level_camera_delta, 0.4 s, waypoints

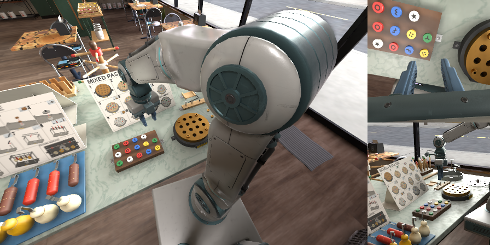R -146 427 363, 0 100 0, 73 0 69, 37. Camera 627, 0 77 64, 100 0 0

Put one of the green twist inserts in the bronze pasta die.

R493624501499445500500
